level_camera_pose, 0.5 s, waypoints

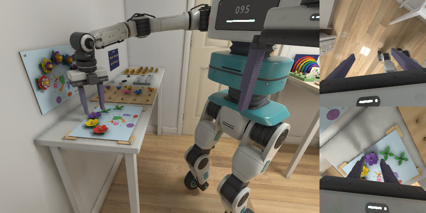R -265 305 572, -3 100 4, 76 0 65, 53. L 212 136 227, 0 100 0, -54 0 84, 128. Base. Camera 352, 1 45 89, 100 -2 0
R434576393497600504576500565053 L553534307500600500446500584128 B500500500

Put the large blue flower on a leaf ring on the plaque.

R446570416497600502553499585053
